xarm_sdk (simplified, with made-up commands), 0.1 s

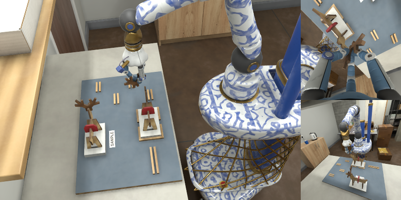R 473 2 1049, 0 5 -100, 38 -92 -4, 2, tips 0 -12 146, 6 5 146, -6 5 146. Base. Camera 463 806 1858, -3 -65 -76, -99 10 -6
arm.set_servo_cartesian([472.7, 1.8, 1049.5, -177.5, -1.2, 22.6])
arm.set_gripper_position(12)
arm.move_thumb(0.0, -12.1, 146.5)
arm.move_index(5.6, 4.8, 146.1)
arm.move_middle(-5.9, 4.8, 145.9)
base.move(0.0, 0.0, 0.0)

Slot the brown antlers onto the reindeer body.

arm.set_servo_cartesian([444.8, 17.1, 1060.3, -176.7, 0.0, 6.1])
arm.set_gripper_position(0)
arm.move_thumb(0.0, 1.2, 139.3)
arm.move_index(-8.3, -4.9, 136.1)
arm.move_middle(7.0, -3.9, 136.9)
base.move(0.2, -0.1, 0.0)
